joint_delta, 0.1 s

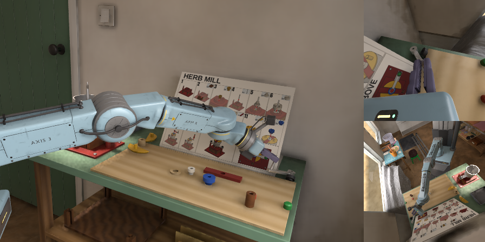R joints -7 73 13 33 -84 41 -122, 928 67 77, 82 -31 -49, -31 -95 8, 7. Torso joints 361. Base. Camera 410 -625 429, 29 91 -30, 96 -28 7

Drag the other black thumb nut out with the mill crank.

R500490507491512515471493 B500500500
